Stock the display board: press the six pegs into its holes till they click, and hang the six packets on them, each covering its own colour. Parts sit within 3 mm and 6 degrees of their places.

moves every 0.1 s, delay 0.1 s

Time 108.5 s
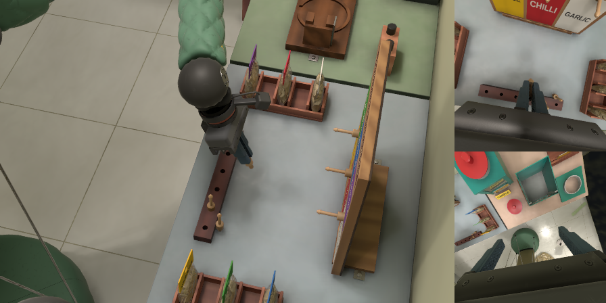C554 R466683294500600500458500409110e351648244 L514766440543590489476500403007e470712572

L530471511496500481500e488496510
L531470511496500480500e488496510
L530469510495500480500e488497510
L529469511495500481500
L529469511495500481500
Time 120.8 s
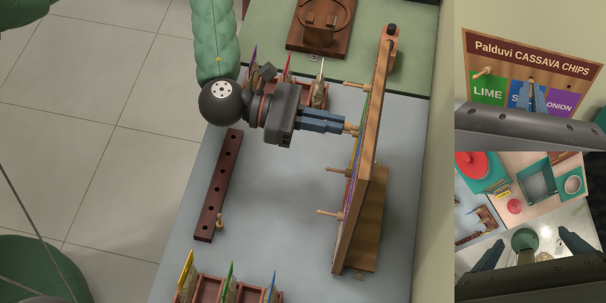C554 R466683294500600500458500409110e351648244 L552730430597500476476500403007e475716566

hold
L501499499
L504499499
L504498499
L504498498
L504498498
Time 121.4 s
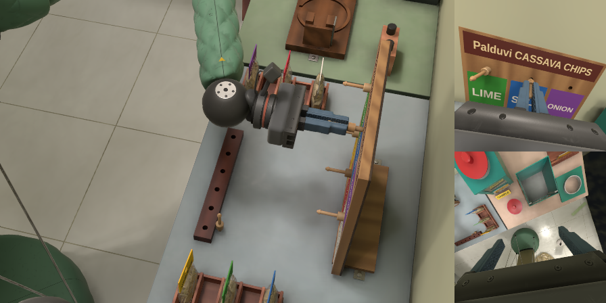C554 R466683294500600500458500409110e351648244 L554731429597500476476500403007e476716565

L504498499
L504498499
L505498499
L506498499
L506498499
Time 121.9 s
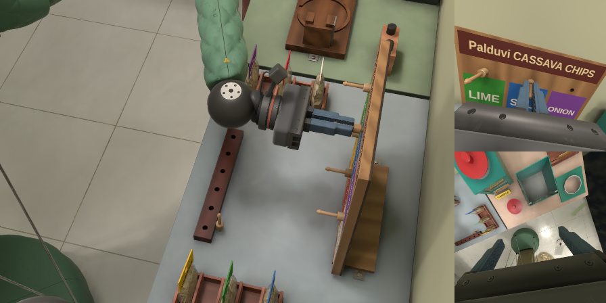C554 R466683294500600500458500409110e351648244 L556730428597500476476500403007e476717564

L507498498
L508498498
hold
hold
L504499500
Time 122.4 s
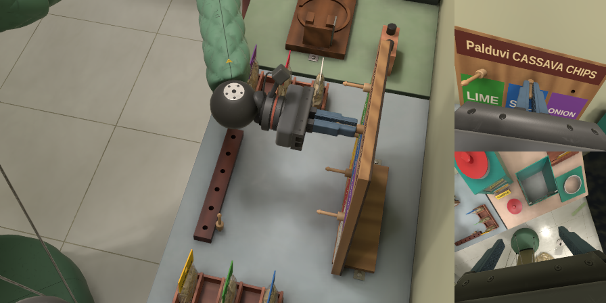C554 R466683294500600500458500409110e351648244 L557730428597501476476500403007e477717564

L502499500
L500499501
L498499501
hold
hold
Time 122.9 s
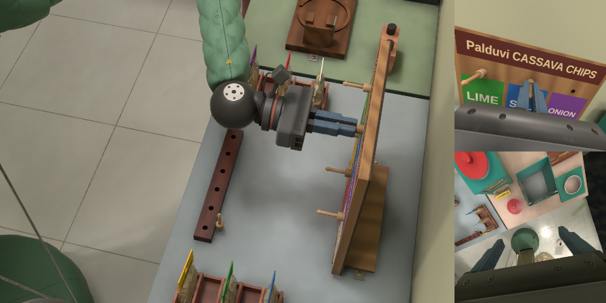C554 R466684294500600500458500409110e351648244 L557730428597500476476500403007e477717564

L498498501500500500520
hold
hold
hold
L496499500501500501500
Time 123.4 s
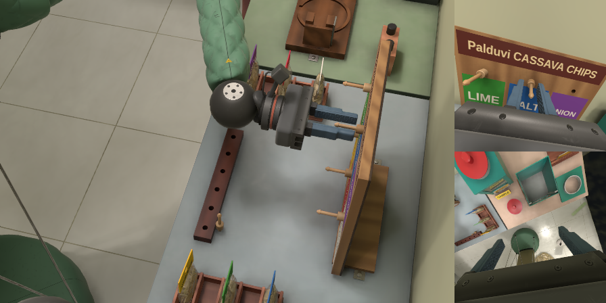C554 R466683294500600500458500409110e351647244 L557730429597500476476500403027e476717564

L491499501501500504500
L484500503502500508500
L475502505504500514500e496491506
L471506503504500517500e498490504
L470511499505500519500e503490498
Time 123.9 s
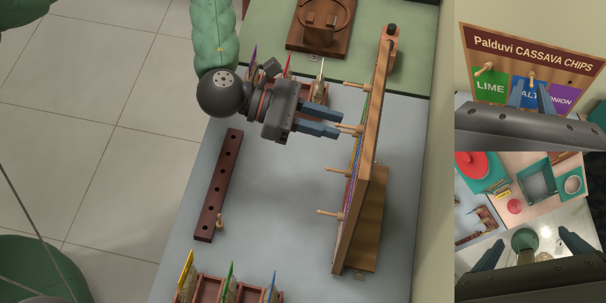C554 R466683294500600500458500409110e351648244 L547733430595520476476500403027e474713567

L473517495505500519500
L476521491505500519500
L477523488505500519500
L476523487505500519500
L476523488504500519500
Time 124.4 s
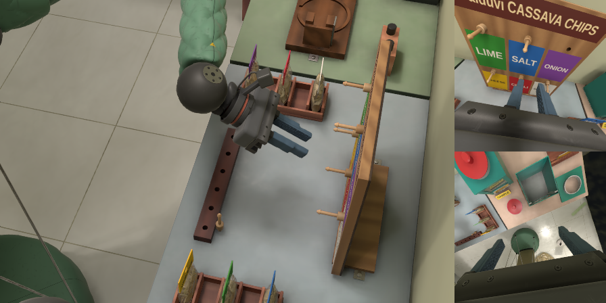C554 R466684294500600500458500409110e351648244 L534745426582554480476500403027e478711562

L475523488505500520500
L475523489505500519500e516498481
L475523489505500519500
L476522489505500519500
L475523488505500520500
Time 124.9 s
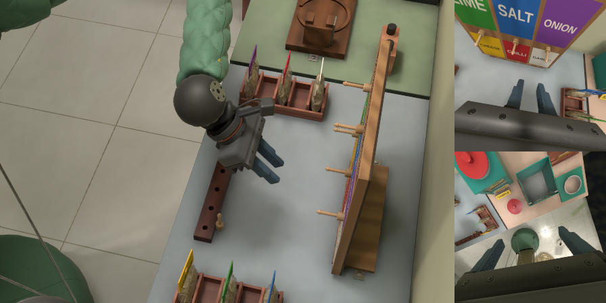C554 R466684294500600500458500409110e351647244 L521758420557581486476500403027e486711553

L474522489505500520500
L474521490505500519500
L473521490504500519500e514504479
L473521492504500519500
L473521497505500518500
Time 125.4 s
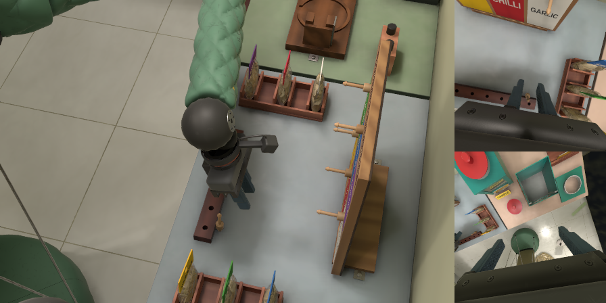C554 R466684294500600500458500409110e351649244 L507771414525597494476500403027e492714544

L471521502505500518500
L475520505504500516500
L483513504502500511500
L489507503501500506500
L495501501501500503500
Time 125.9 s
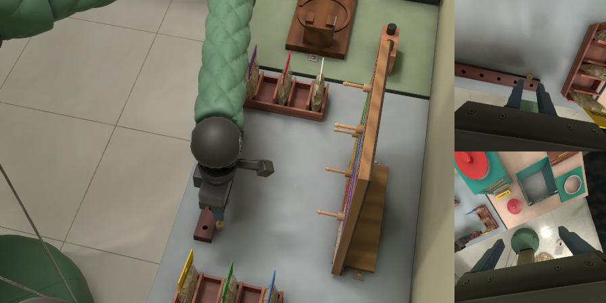C554 R466683294500600500458500409110e351648244 L497780415501600500476500403027e493718542

hold
hold
hold
L499503501
L499508501
L499515501
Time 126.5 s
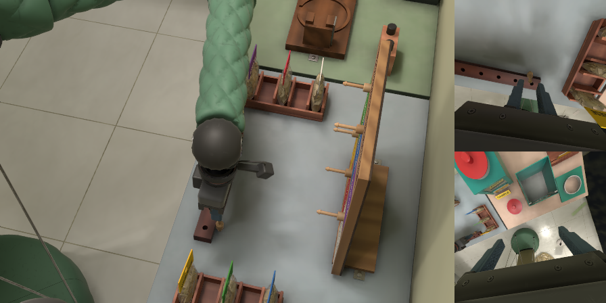C554 R466684294500600500458500409110e351649244 L496781415500600500476500403027e493719541

L499520500
L499522500
L500519500
L500512500
L499506500
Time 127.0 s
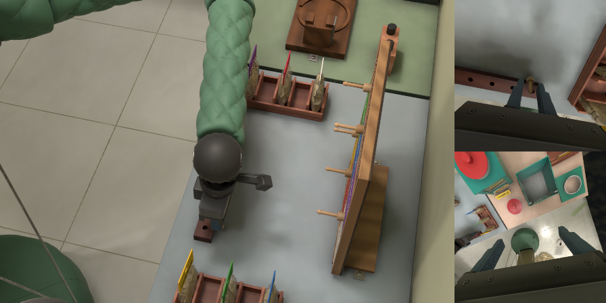C554 R466684294500600500458500409110e351649244 L496792415500600500476500403027e493723541

hold
hold
L499499501500500499473
hold
hold
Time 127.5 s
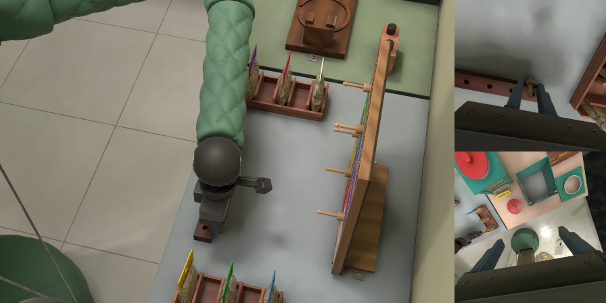C554 R466684294500600500458500409110e351649244 L496793416500600500476500403027e493724541

hold
hold
hold
L499498500
L499495500
L500491500
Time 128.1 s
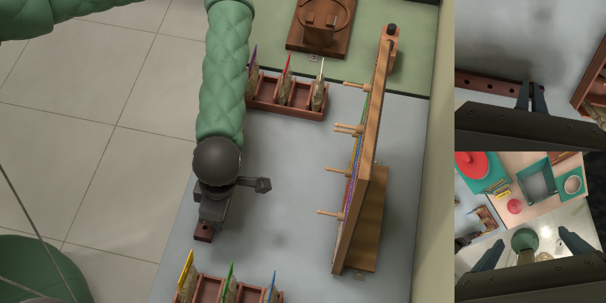C554 R466684294500600500458500409110e351649244 L496792416500600500476500403007e493723541

L500484500
L501478500499500499500e502490497
L505475499499500495500
L509475497498500491500
L514475496497500487500
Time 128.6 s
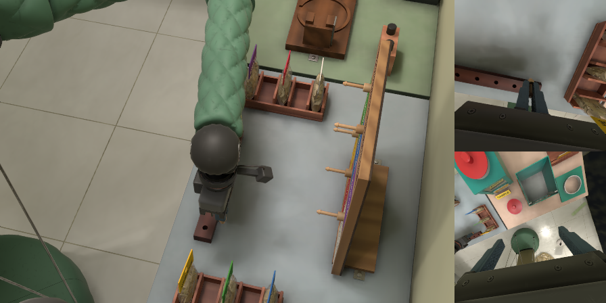C554 R466684294500600500458500409110e351649244 L499782415507600498476500403007e493718542

L519477496496500484500
L522476495495500482500
L522473495495500480500
L522471495495500480500
L523471496495500481500e500491499
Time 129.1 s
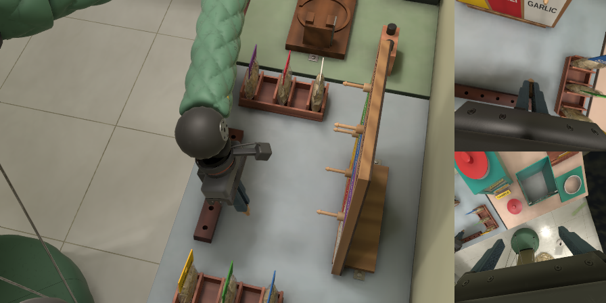C554 R466684294500600500458500409110e351649244 L511768412540591490476500403007e492715544

L523471496495500481500
L523470496495500481500
L522469496495500481500
L521469496495500480500
L521469496496500480500
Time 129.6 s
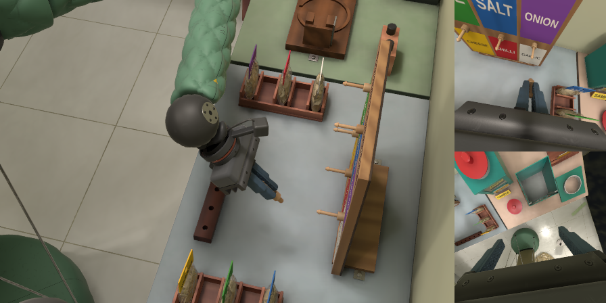C554 R466683294500600500458500409110e351649244 L524752410569570482476500403007e491712545

Re506501500 L521469496496500481500e502498497
Re506501499 L522468496495500481500e501498498
L521469496495500481500e501501498
Re507501501 L519470496495500481500e502503497
L519471496495500480500e502503497
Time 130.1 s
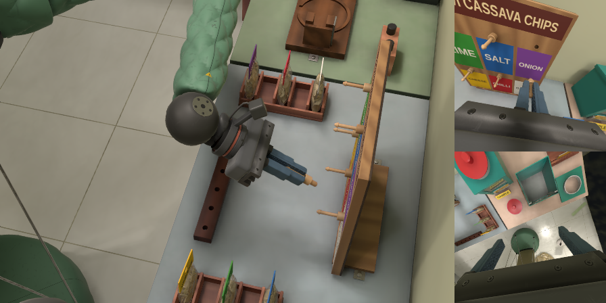C554 R466684294500600500458500409110e351649244 L536736408589540478476500403007e491711546

L518477496495500480500
L517484496495500480500
L514493497495500482500
L511499498496500484500
L507501499497500489500
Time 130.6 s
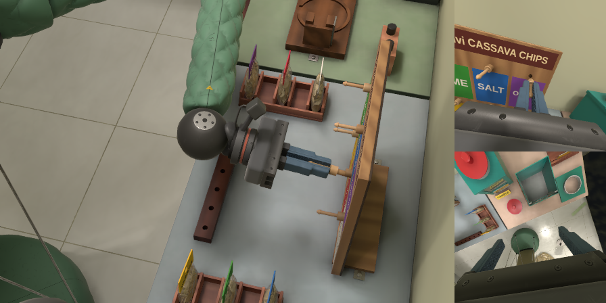C554 R466684294500600500458500409110e351649244 L545730406597506476476500403007e492716545

L503500499499500493500
Le503501494
hold
L499498500
hold
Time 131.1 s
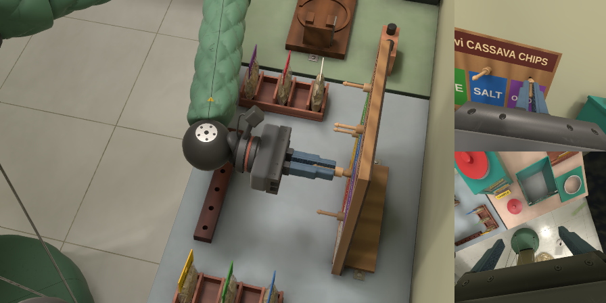C554 R466684294500600500458500409110e351649244 L546730405597500476476500403007e492717544

L500499500499500500500
L502499500
L503499500
L504499500
L504499499
L505499499
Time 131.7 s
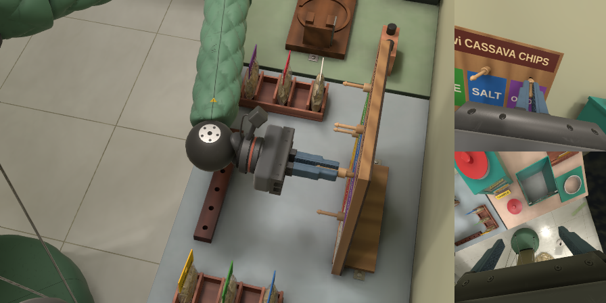C554 R466684294500600500458500409110e351649244 L548731405597500476476500403007e492718544

L505498499
L504498499
L505498498
L505498498
L506498498
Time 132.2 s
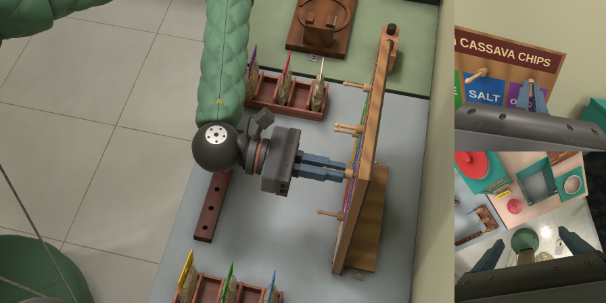C554 R466683294500600500458500409110e351649244 L550731404597500476476500403007e492718543

L507498498
L507498498
L506499499e503499496
Le503499495
L504499500
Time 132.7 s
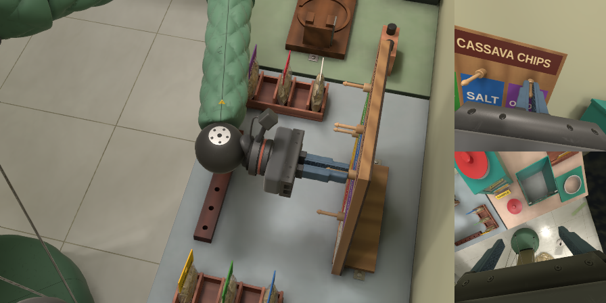C554 R465683294500600500458500409110e351649244 L551731404597500476476500403007e493717543

L502499500
L500499501
L498499501
hold
hold
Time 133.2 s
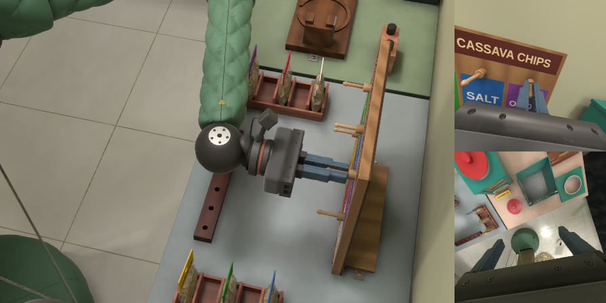C554 R466684294500600500458500409110e351649244 L551731404597500476476500403007e493718543

L498498501500500500519
hold
hold
hold
L497499500501500501506
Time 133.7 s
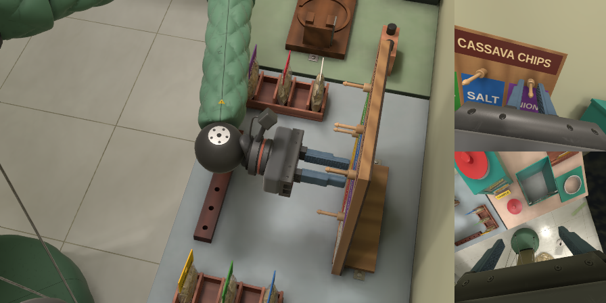C554 R466684294500600500458500409110e351649244 L551731404597500476476500403026e492718543

L493500501501500503500
L486500503501500507516
L477501505503500511500e499493503
L469503505504500514515e500490501
L463507502504500515500e502493497
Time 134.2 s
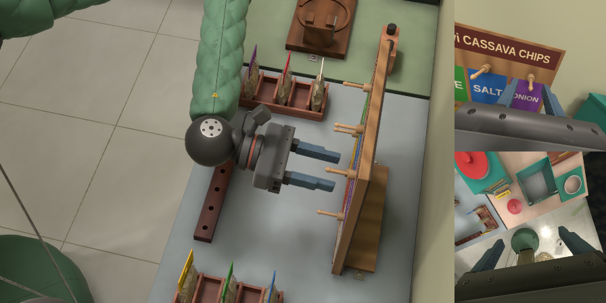C554 R466683294500600500458500409110e351649244 L544732406596513476476500403059e491714545

Re506501501 L459512494503500514507e508498487
L457516486503500513500e514500475
L456521480503500511504e518507468
L455521475503500510500e521508461
L453523474502500510504e521511455
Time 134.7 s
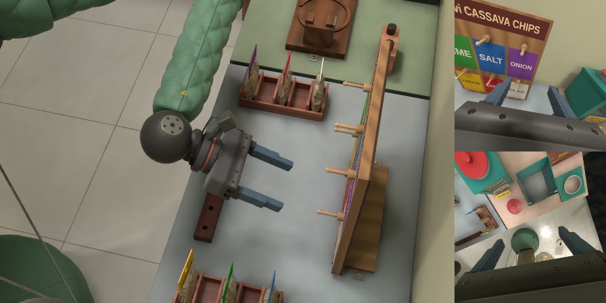C554 R466684294500600500458500409110e351649244 L521740400590537477475500403074e498715533

L454522474502499509500e520515451
L453523473502500509504e519515450
L454523474502500509500e516516448
L456522476503500509503e513519449
L461518478502500508500e509520454
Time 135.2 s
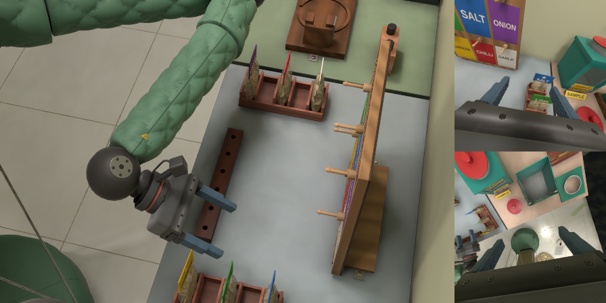C554 R466684294500600500458500409110e351649244 L496754385582553480476500403085e508723506

L468516483501500506500e506517464
L480509490501500504500
L488504496
L495501499
hold
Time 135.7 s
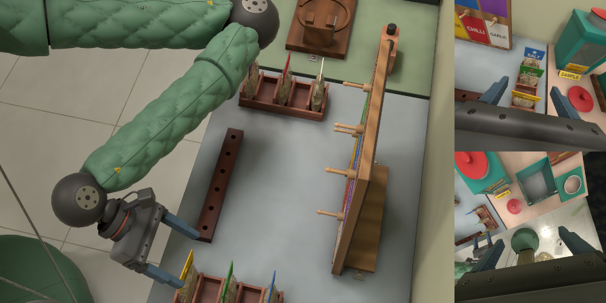C554 R466684293500600500458500409110e351648244 L484760378578560481476500403085e509728493

hold
hold
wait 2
L500498502
hold
L500499502
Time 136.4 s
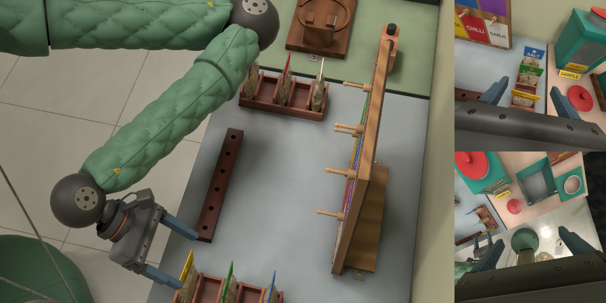C554 R466684293500600500458500409110e351648244 L484760378578560481476500403085e509728494

hold
hold
L500502501500501500500
L501506501500503500500
L503513501500504500500
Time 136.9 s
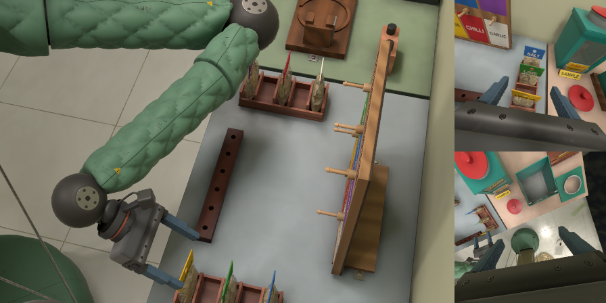C554 R466684293500600500458500409110e351648244 L484762378577560479474500403085e509729495

L503519501500505500500e497506514
L502521501
L501519501500502501500
L500514501
L500508501
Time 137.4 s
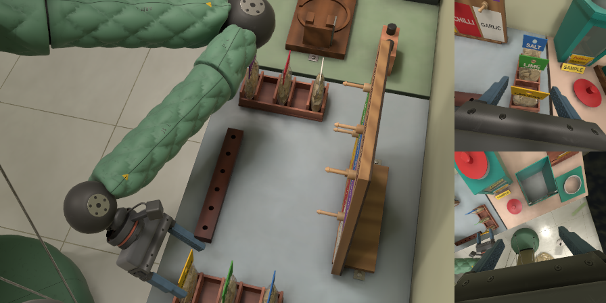C554 R466684293500600500458500409110e351649244 L486771378576561476469500405085e508732499

hold
hold
L499499501499500500483
hold
hold
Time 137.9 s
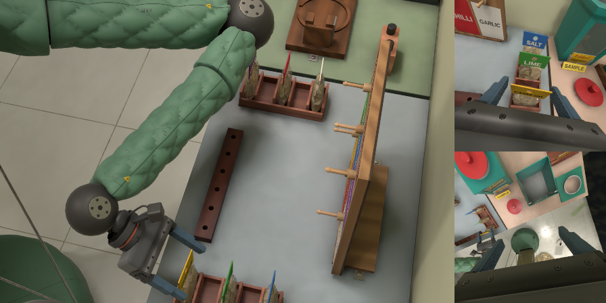C554 R466684293500600500458500409110e351649244 L486773378576560475469499405069e507734500

hold
L500498501
L500494501
L499489501
L499479501e502488499
L500471502e503482501
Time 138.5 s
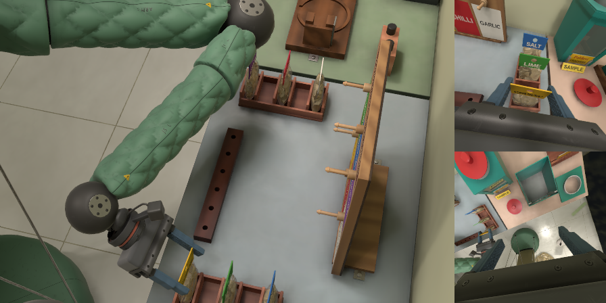C554 R466684293500600500458500409110e351649244 L486770378576560475469499405069e508731500

L503468506e501482507
L507470513500499499500e499483516
L515477524500498499500
L522486533500497500500
L528494541501496500500e484494555
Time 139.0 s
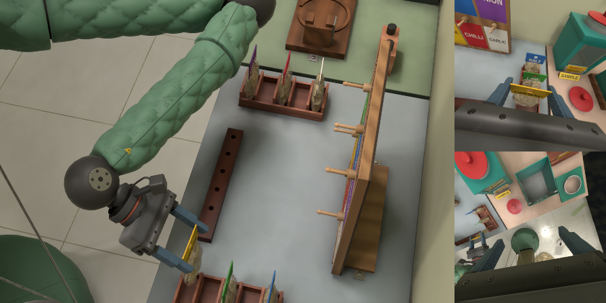C554 R466684293500600500458500409110e351648244 L491756386577560477471500404069e506723513

L531498545500497499500e478491561
L532501546500497499500
L533504545
L535507543e468496555
L536508542
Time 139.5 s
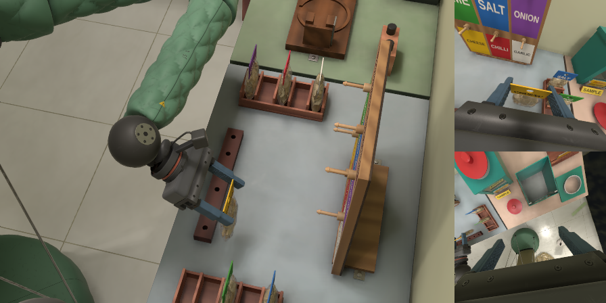C554 R466683294500600500458500409110e351649244 L509757409578560481476501403069e491719546

L536508542
L536509542
L536509542e468495537
L536509541
L536508541
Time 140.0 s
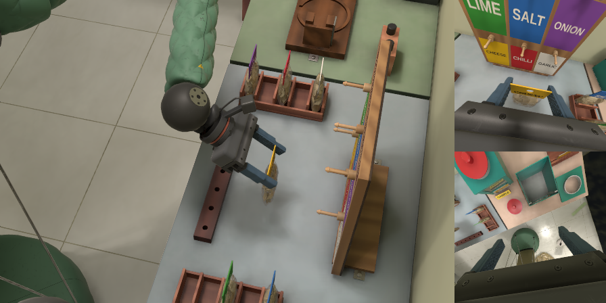C554 R466683294500600500458500409110e351648244 L529762432578560481476500403069e472717569

L535508540
L534507537
L533507534
L529504524
L523501513
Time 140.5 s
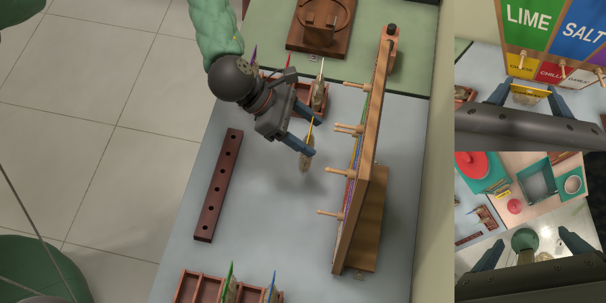C554 R466683294500600500458500409110e351649244 L548767452578560481475500403069e460715580

L515500505
L508499500
L502498499
L500497500
hold
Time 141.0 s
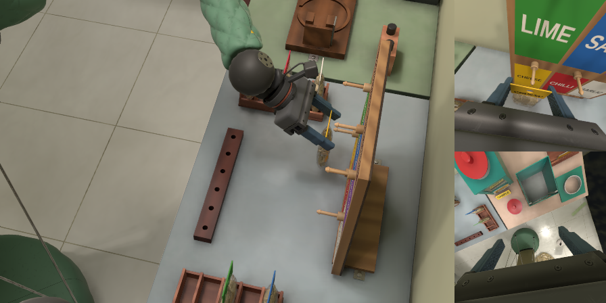C554 R466684294500600500458500409110e351649244 L555768455578560481475500403069e460716579

hold
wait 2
L498498498
L498498497
hold
hold
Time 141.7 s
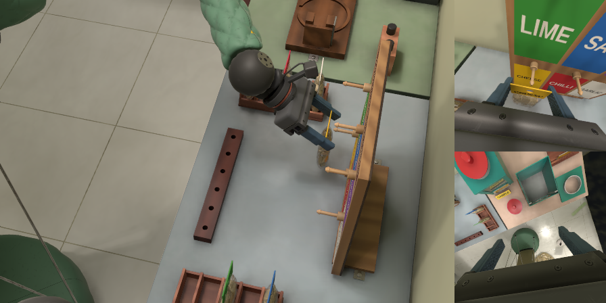C554 R466683294500600500458500409110e351649244 L555768454578560481476500403069e461716579

hold
L500498499
L503498499e508498493
L508499497
L512498496
L513500496
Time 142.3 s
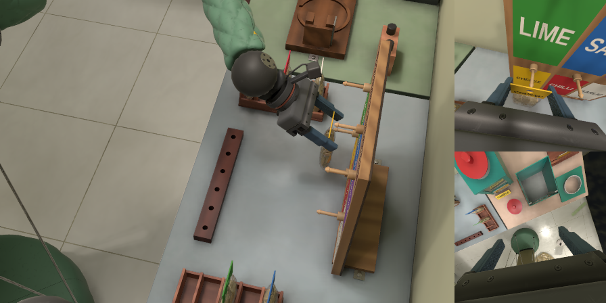C554 R466683294500600500458500409110e351649244 L558768453578560481476500403069e463715577

L512500496500499500500
L508500497
L504499498
hold
L499498499
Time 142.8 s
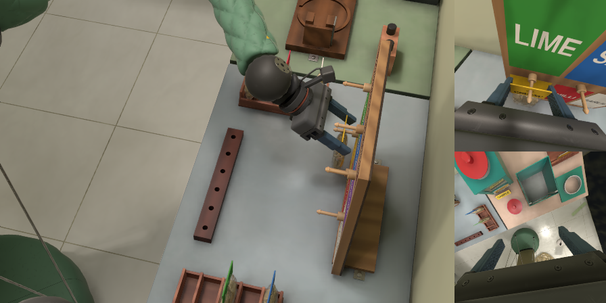C554 R466683294500600500458500409110e351649244 L563769452578560481476500403069e466716575

hold
hold
L499498500500500500517
hold
hold
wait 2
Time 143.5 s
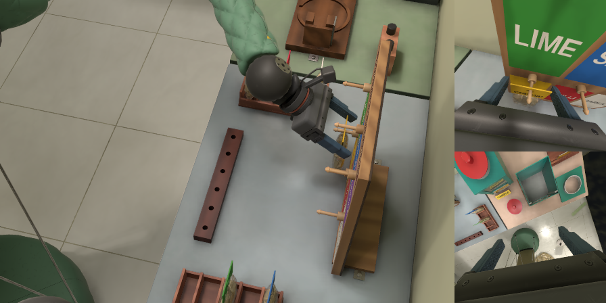C554 R466683294500600500458500409110e351649244 L563769452578560481476500403086e466716575

hold
L495497500
L489494502
L480489505
L470483508
L463482513
